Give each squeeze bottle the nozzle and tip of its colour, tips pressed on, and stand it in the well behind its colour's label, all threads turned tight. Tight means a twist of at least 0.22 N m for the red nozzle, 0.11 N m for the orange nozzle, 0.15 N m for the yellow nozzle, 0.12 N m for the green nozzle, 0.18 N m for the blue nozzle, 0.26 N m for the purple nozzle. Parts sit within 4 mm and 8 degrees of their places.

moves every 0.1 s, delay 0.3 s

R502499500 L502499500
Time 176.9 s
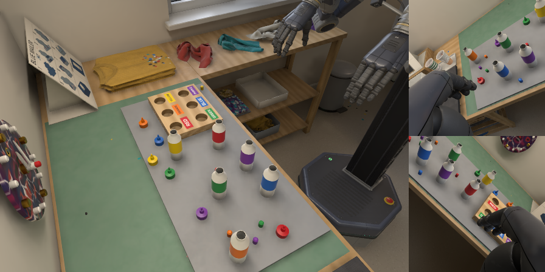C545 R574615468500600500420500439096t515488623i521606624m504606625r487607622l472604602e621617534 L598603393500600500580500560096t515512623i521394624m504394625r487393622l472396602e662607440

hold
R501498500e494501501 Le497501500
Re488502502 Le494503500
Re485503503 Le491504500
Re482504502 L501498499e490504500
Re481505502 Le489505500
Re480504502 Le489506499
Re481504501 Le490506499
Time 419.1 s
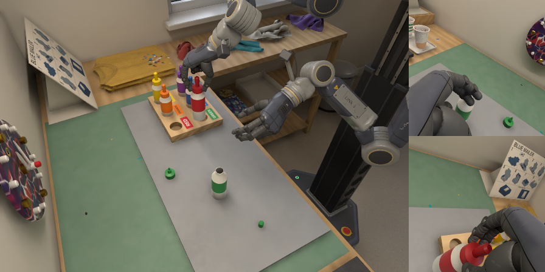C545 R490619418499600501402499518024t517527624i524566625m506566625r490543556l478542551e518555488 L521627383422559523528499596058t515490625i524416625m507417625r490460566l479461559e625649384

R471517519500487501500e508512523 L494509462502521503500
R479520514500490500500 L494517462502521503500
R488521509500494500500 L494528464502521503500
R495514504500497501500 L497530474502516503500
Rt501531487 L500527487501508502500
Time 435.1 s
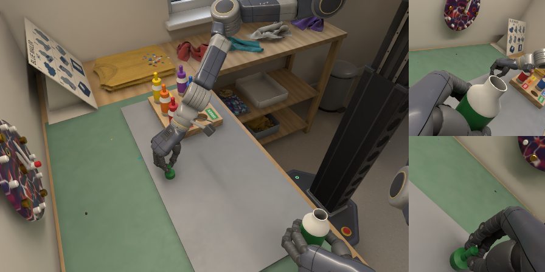C545 R469668382495600495420493440000t513539624i525557627m506550624r490543556l478542551e515589470 L546622308502550587600500497019t515472624i523440625m506436625r490457556l478459551e607619325

Rt500498500i500503500m500503500 Lt500491498
Rt500497500i499504499m500505500
Rt501495500i499506499m500510501r500499502l500499501
Rt502495500i499503499m500509501r500497503l500500503
Rt502498500i499500499r500498506l500499503
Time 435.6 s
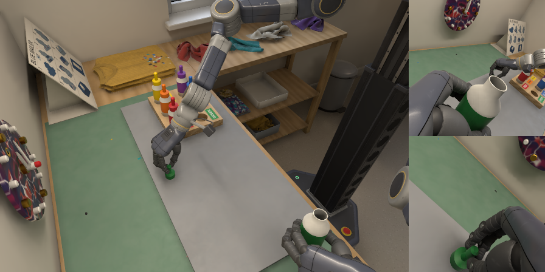C545 R469669382495600495420493440005t512536624i525560627m506551624r490543556l478542551e515589470 L546622308502550587600500497019t515472624i523440625m506436625r490457556l478459551e607619325

R500495501501500500500t501500501m500502501r500499504l501498506
R500490500502500498500t501501501r500500503
R500486499502500497500r500500502l500500503
R501485499503500497500r500500502l500500502
R501489500502500497500r500500502
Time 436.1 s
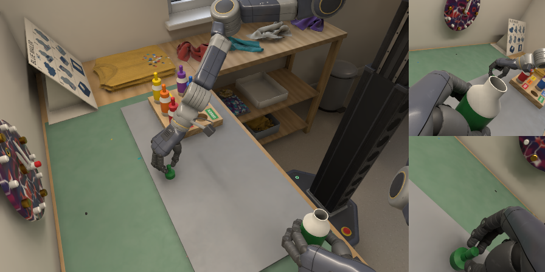C545 R469668382496600496420494440015t514532624i524562625m506561625r490540562l478540556e515589470 L546622308502550587600500497019t515472624i523440625m506436625r490457556l478459551e607619325

R501494501r500500502
Rr500500502
hold
hold
Rt500506500i500496501m500495500
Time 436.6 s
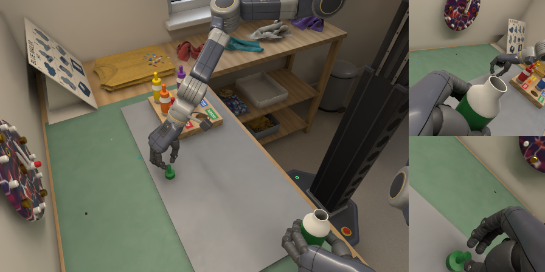C545 R469662381500600499420500440014t515532625i524562625m506561625r490540565l478539559e515585469 L546622308502550587600500497019t515472624i523440625m506436625r490457556l478459551e607619325

hold
R501500501t500506500i500495500m500495500
Rt500506500i500493500m500495500
Rt500505500i500493500m500495500
Rt500503499i500496499m500499499
Rt500507498i499496498m500497499r500500499
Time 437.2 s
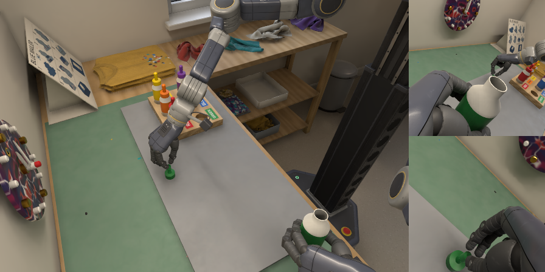C545 R469663381500600499420500440003t515539625i524557626m506556626r490540566l478539559e515585469 L546622308502550587600500497019t515472624i523440625m506436625r490457556l478459551e607619325

R501500501t501511497i499496498m500495498r500500497l501500497
R501502501t501509497m500495498e500499496
R501506501t501504499i499498499m500498499r500500497
R501509501r500500497l500500498
R501512501501500500500t501508497i499496498m499497498r500501498l500501498
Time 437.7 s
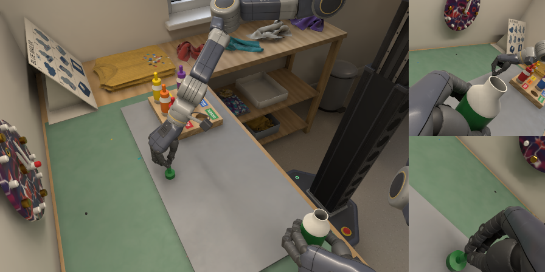C545 R469663381500600499420500440000t515544624i524552625m506552625r490540564l479539558e515586469 L546622308502550587600500497019t515472624i523440625m506436625r490457556l478459551e607619325

R501516501t501511496i499494498m499495498r500501498l500501498
R501517501r500501497l500501498
R501521502t501506498i499497499m500497499l500501498
R501525502r500501499
R501527502
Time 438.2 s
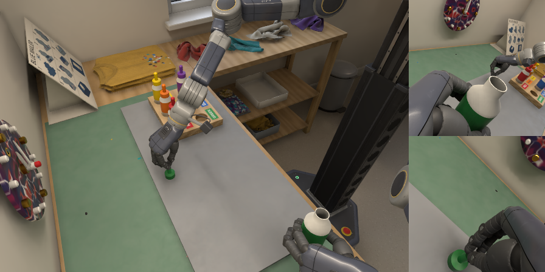C545 R469665381500600499420499440000t514544624i524551625m506552625r490541560l479540554e515586467 L546622308502550587600500497019t515472624i523440625m506436625r490457556l478459551e607619325

Rl500499501 L496501499500500499500
R501519502r500500501
R501505502e499497500
R501498501
R501498501
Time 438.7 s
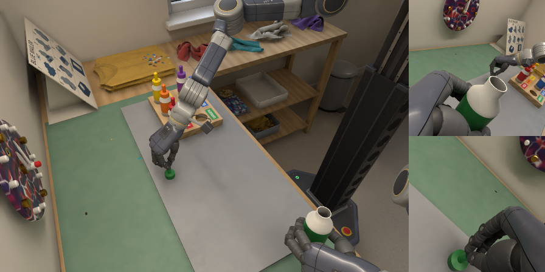C545 R469665381499600499420498440000t514544624i524552625m506552625r490541559l478541553e515588467 L547621308502550587600500497019t515472624i523440625m506436625r490457556l478459551e606618325

R503498502t501507498
Rt501508497i499496499m500496498
Rt501509497r499501499l501501499
Rt501510496i498495498m500495498r499501498
R500500501t501511496l500501498
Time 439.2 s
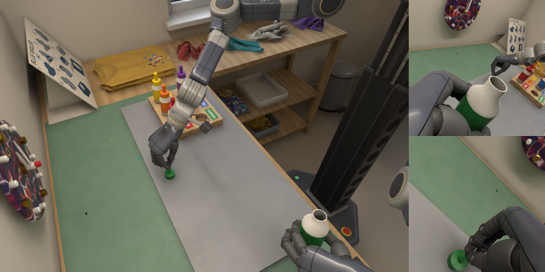C545 R469664381500600500420500440000t515544624i524552625m506552625r490541559l478540554e515585468 L545622307503550587600499497019t515472624i523440625m506436625r490457556l478459551e607619325

R500500501r500501498
Ri499495498r500501498
R501500502t501503499i500498499m500498499r500501498l500501499 Lt502491498
Rt501502499i500499499m500499499r500500501l501500501
Rr500499502l501499502
hold
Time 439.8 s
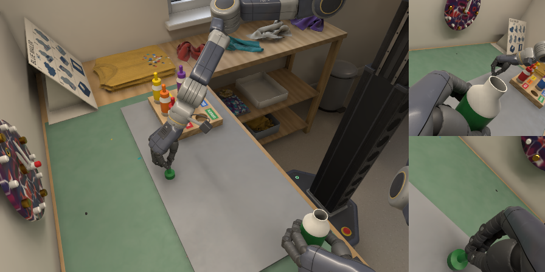C545 R469664381500600500420500440000t515545624i523552625m506552625r490543557l478541552e515585468 L546622307503550587600499497019t515472624i523440625m506436625r490457556l478459551e607619325

Rt500497500i500503501m500504500r500500502l501499502
Rt500484501i502514501m500514501r500500503l501499504
Rt500475501i501519501m500521501r500500504l500499503
Rt500476501i499518500m500518500r500500504
Rt500481499r500500502l500500502
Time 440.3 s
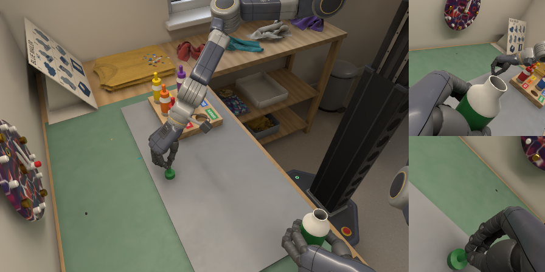C545 R469664382500600500420500440000t515544624i524553625m506553625r490542559l479541553e515586468 L546622307503550587600499497019t515472624i523440625m506436625r490457556l478459551e607619325

Rt500488498r500500502
Rt500493499l500500502
R501500501t500499500r500499501
R501506501t500504501r500499501
R501514501t500506501l501500501
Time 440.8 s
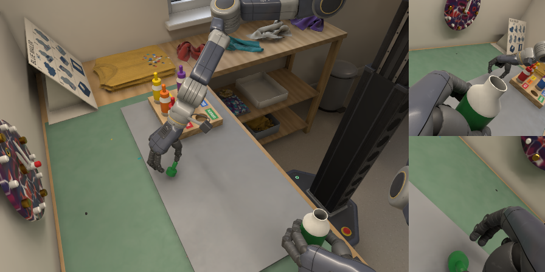C545 R469664382500600500420500440045t515515624i523575626m506575625r490542564l478540558e515586468 L546622308503550587600499497019t515472624i523440625m506436625r490457556l478459551e607619325

R501519501r500499501
R502520500
R501517501
R501512501e502506494
R501506501
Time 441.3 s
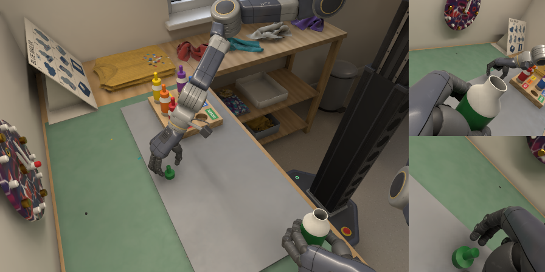C545 R469670382500600500420500440043t515517624i523575626m506575625r490541565l479539559e515589467 L546622307503550587600500497019t515472624i523440625m506436625r490457556l478459551e607619325

hold
hold
hold
hold
hold
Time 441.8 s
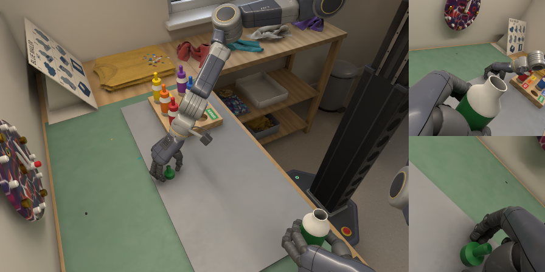C545 R469676381500600500420500440042t515518624i523575626m506575625r490540566l479539560e516592465 L546622307503550587600499497019t515472624i523440625m506436625r490457556l478459551e607619325

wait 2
Rt500505500i500493500m500495500
Lt500491498
Ri500493499m500495500
Rt500504500i500493499m500495500
Rt500504500i500494500m500495500
Rt500499500i500501500m500495500
Ri500501500m500495500
R501499501t501506499i500495499m500498499
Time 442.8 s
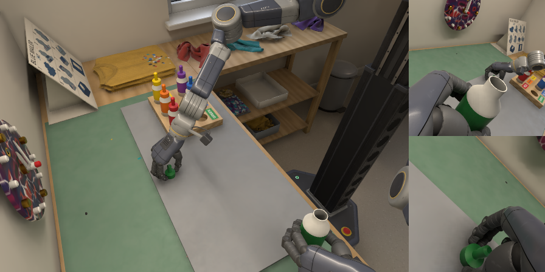C545 R469676381500600500420500440029t515523625i524566625m506568625r490540566l479539560e516592465 L546622307503550587600500497019t515472624i523440625m506436625r490457556l478459551e607619325

Rt502520495i499489497m500494497r500500498l500500498
Rt502523494i499488497m499493497r500500497
R502491501t502524493i498488496m499491496r500500497l501500497 L499500508500501500500
R502475502500499500500t502525493i498486496m499490496r500500497 L496502520500502500500e502510508
R503459503500497500500m500489496r500500497l501500498 L493503533501503500500e507516511
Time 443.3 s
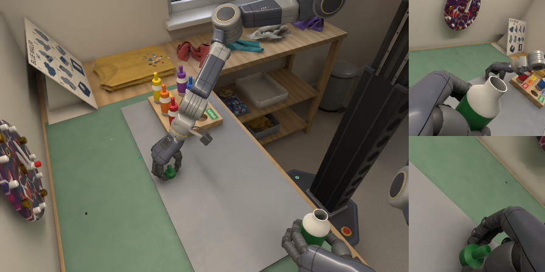C545 R469676381500600500420500440026t515524624i524565625m507565625r490540565l479540558e516592465 L546622307503550587600499497019t515472624i523440625m506436625r490457556l478459551e607619325

R506447505499494500500t502525492r500500497l500500498 L490504542501504500500e510518513
R511443507499489500500t502526491i497485495r500500497l500500498 L489505547501504500500e512517512
R515444510500483500500t503529490i497484495m500487495l500500498 L489506548502504500500t501489498i499505499m500506497e510516512
R519448511501478500500t503532488i497482493m499486493r500501497l500501498 L489506548502504500500t502488497i499506498m500507497e503515516
R523452513500474499500t503533487i497481493m499485493l500501498 L488505547502504500500t502486497i499507498e498513518
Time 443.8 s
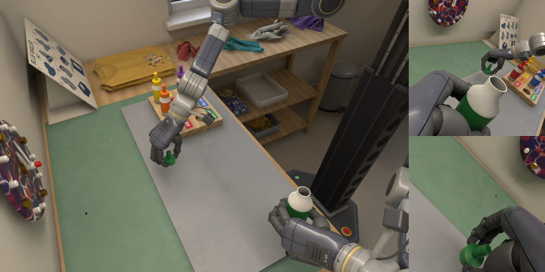C545 R471656382500600499425499434024t515525624i525565626m506565625r490540560l479540555e514583471 L542624323507549587600499492019t515472624i523440625m506436625r490457556l478459551e609625330

R526456515500470499500l500501498 L488505547501504500500t501491498i499505499m500505498
R528461517500467500500r499501499 L488506547501505500500
R530465517500465500500 L489506547502505500500
R531469518500464499500e502506511 L489506546502504500500
R532472518500464499500r500502499l500501499e501504506 L489506546501504500500
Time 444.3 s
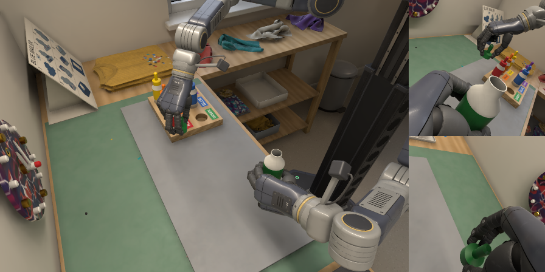C545 R484628390499600500469500405024t515526624i525564625m505564625r490541557l478541552e516573489 L534627352516547587598499482019t515472624i523439625m506436624r490457556l478459551e611635341

R532474518500463499500e500503501 L489506546501504500500
R532475518500462499500e498501496 L489506547501504500500
R532476518500463499500e497499492 L489505546501504500500t501490498
R533479518500463499500e497497490 L489506546502504500500t501491498e496501507
R533482518500462499500e497496488 L489506546502504500500e489502515
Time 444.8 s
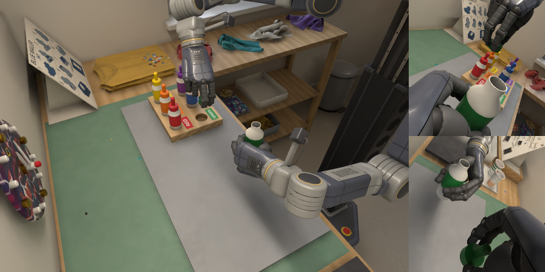C545 R499614399500600500530500405024t515526624i525564625m505564625r490543556l478542551e517574494 L528631375523544587597500475019t515472624i523439625m507436624r490457556l478459551e609638348

R529489515501467499500e497499488 L489505546501504500500t501489498i499506498
R520503510501477500500e497505490 L489505546501504500500t501491498i500505498
R512511505500487499500e499508495 L490505541501503500500t501490498i500506498
R506508502500495499500 L493504533501503500500t501488497m500506497
L496503522t501490498i499504499m500505498
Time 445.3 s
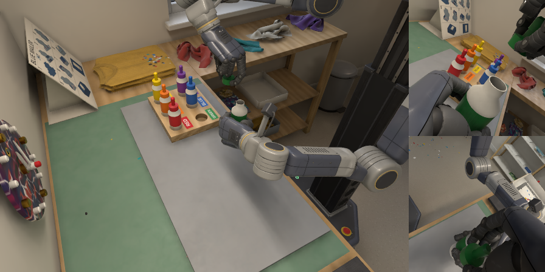C545 R515605409500600500582500443024t515526624i525564625m505564625r490543556l478542550e516573490 L522634401530542585594500466019t515472624i523440625m507436624r490457556l478459551e604639356

R501499500 L499500510t501491498
L501499501500500500500m499505498
L502499499
hold
hold
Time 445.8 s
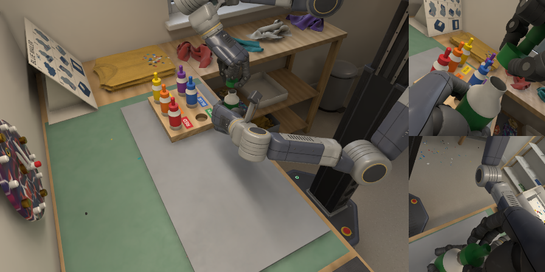C545 R517608410500600500586500449024t515526624i525564625m505564625r490543556l478542550e516575490 L519636414534541585593500463019t515472624i523440625m507436624r490457556l478459551e600637360

hold
R502500499
hold
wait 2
R503504499502500499500 L501499500501500500500
R504508499504499498500i496480492m500486494 L501499500501500499500
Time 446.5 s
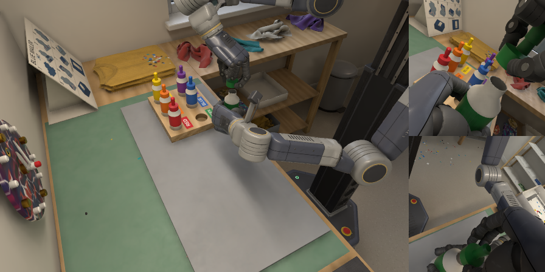C545 R517608409500600500586500449024t515526624i525564625m505564625r490543556l478542550e516575489 L519636414534541585593500463019t515472624i523440625m506436624r490457556l478459551e600638360

R503510499503495498500 L502500500501503499500
R502511499501491499500 L502500500500506500500
R501509499500484500500 L501499500500510500500
R502505500500477501500e496498476 L501499500500514500500
R502504500500473501500e496489475 L502499499500517500500t501490498
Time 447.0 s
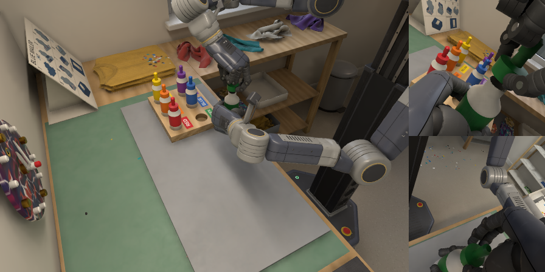C545 R518612409503600504589499454024t515526624i523565625m505564625r490543556l478542550e515576487 L519636414537539584592499460019t515472624i523440625m506436624r490457556l478459551e599637360

R502503499500471500500e498480474 L502499499500518500500t501491498
R502503499500472500500e500474476 L501498499500517501500t502490498
R502504500500475500500e501477477 L501498499500516501500t502488498i500505499m500506498
R502505500500481500500e502483482 L502497500500512500500t503487496m500507497
R502505500500490500500e502488490 L501497501499506500500t504485496i499505499
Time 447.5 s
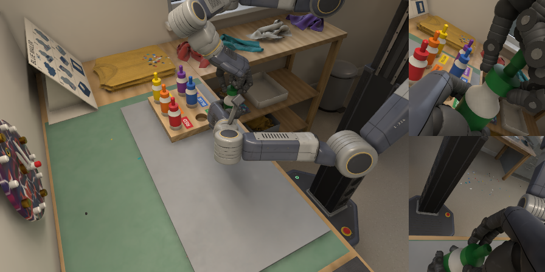C545 R517615409500600504600500499024t515526624i523564625m505564625r490543556l478542550e514572476 L520636413560539570576499435019t514472624i523440625m506436624r490457556l478459551e587627359

R503504501500507500500e500496503 L500497500499496501500
R503503501500524500500m500488496e499501517 L500496500499485501500
R503503501500538500500 L501497500500476500500
R502503501500547500500 L501497500500471500500
R502503501500551499500i497481493m500486494 L500497500500469500500
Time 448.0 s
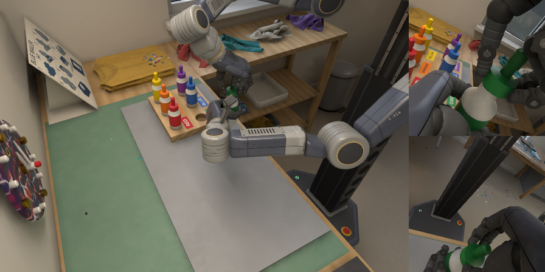C545 R517616409499600504599500511024t515525624i523564625m505564624r490543556l478542550e515563470 L520636413565540565571499429017t514471623i523441625m507436624r490457556l478459551e580620360

R501502502500552499500e512497548 L499497500500468500500
R501501501500552499500 L500499499500468500500
R502500501500551499500e518494543 L501499499500469500500
R502500501500549500500t507533488e518499539 L501499499500471500500
R501500502500547500500e516503531 L501499499500472500500t501487497i499507498
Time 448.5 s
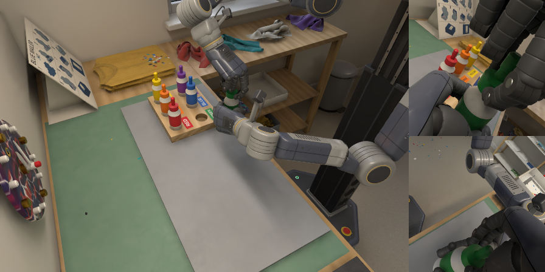C545 R517617409503600504571501430024t512526624i523564625m505565625r490543556l478542550e518563493 L518636414520540589598499478017t516471623i523440625m507437624r490457556l478459551e604640361

R501500501499544500500e513506524 L500499499501474500500
R501500501499541500500e509506516 L500498499501475501500
R501499500500539500500e504502507 L500499498500476501500
R502500500500538500500e500499501 L501499498500477500500
R502500500500537500500e494508493 L501499498501477500500
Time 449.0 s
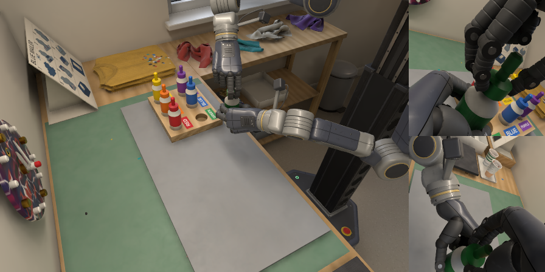C545 R518617409505600500493500400024t513526624i523565625m505565625r490543556l478542550e526563511 L516636414472540587595499531018t516471623i523440625m507437624r490457556l478459551e625649371

R502499500500537500500e488515485 L500499498501477500500
R501500500500539501500 L500500499500477500500
R501500500500539501500 L500499498500476500500
R502500499500542500500 L500499498500473500500
R502499499500547500500e483486446 L500499498500470501500
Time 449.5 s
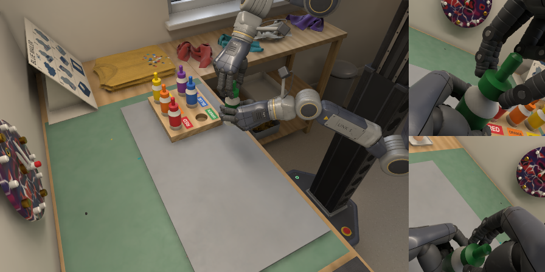C545 R518617409504600497430500429024t514526624i523565625m505565625r490543556l478542550e525566510 L514636413438541567573499568017t516471623i523440625m507437624r490457556l478459551e633649375

R502499499500550500500e487485440 L500499497500468501500
R503500499500551500500e495476439 L501499498500468501500
R503500499501551499500e502472444 L501499499500468501500t499487497
R503499499501551499500e506475452 L501498499500468501500
R503499499500545499500e507485462 L501498500500472500500
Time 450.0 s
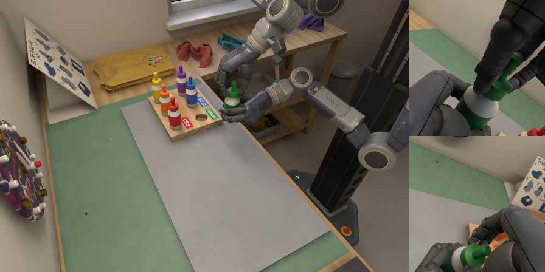C545 R518617409498600495402499517024t514525624i523564625m505565625r490543556l478542550e516556478 L513636411411540519521500598017t516471623i523440625m507437624r490457556l478459551e617647380

R502500499499537499500e507488474 L501499500500477500500
R502500499499524499500 L501500500500485500500
R502500498499510499500
hold
hold
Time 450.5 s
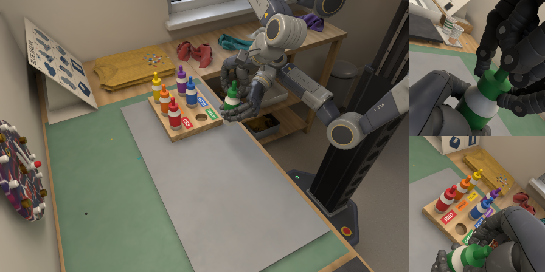C545 R517617410495600498437498578024t514526624i523564625m505565625r490543556l478542550e519548462 L513635409411539478476499597017t516471623i523440625m507437624r490457556l478459551e601640391

R502501498499500498500t504524493i499486495m500490496
Rt501507499i500496499m500497499
R502501499t500499500i500501500m500501500
Rt500498500i499503500m500503500
Rt500497499i499504500m500503500 L501500501
Rt500496499i499504500m500504500 Lt498488497i499508497m499506498
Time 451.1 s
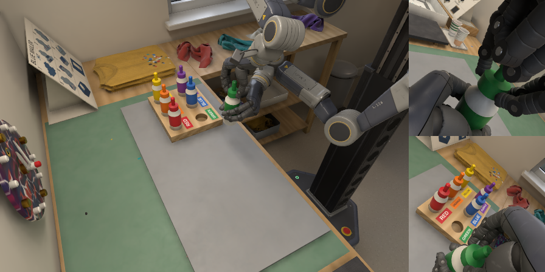C545 R518617410495600498441498581025t514525624i524564625m505565625r490543556l478542550e520548460 L513635409411539476474499596017t516471623i523440625m507437624r490457556l478459551e600638393

Rt501495500i500507500m501507500r500499502l500499501
Rt501498501i501505500m501507500r500498506l501498505
Rm501505500r500498504l501497505 Li500505498
Rt501501500m501500500r500499506l501499506
R501499500500497500500r500499505 L501500499500501500500
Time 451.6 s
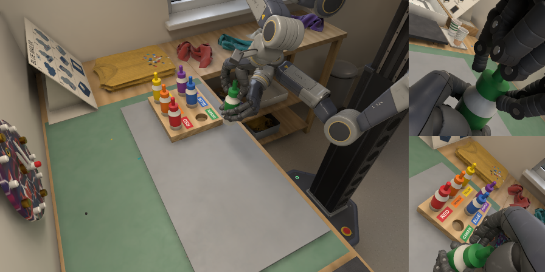C545 R518617409496600497441500581037t513520624i522571625m505572625r490543556l478542551e520548460 L513635409411540477474499597017t515471623i523441624m506437624r490457556l478459551e600638393

R501499500500486500500m500498500e501495507 L501500499500508500500
R501500500500473500500r500500502l500500502 L501500500500517500500
R502499499500461500500r500500501e497501527 L502500500500525500500
R502499499500453500500e494512539 L502499500500529500500
R501500499500451500500e493523548 L501499500500531500500
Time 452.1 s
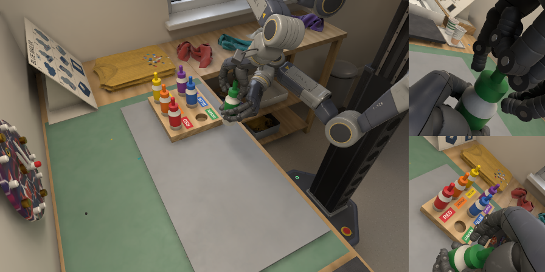C545 R518617409497600497434500575039t515520624i523574625m507574625r490540565l479540558e520547462 L512636409410540481479499598017t515471623i524442624m506436625r490457556l478459551e601639391

R500500500500451501500e497528554 L501500502500531500500
R500499500499452501500 L501499502500530500500
R501499500499454500500e509529556 L502499501500529501500
R502499499500457500500 L502499500501527501500
R501500499500460500500 L502499499501525500500
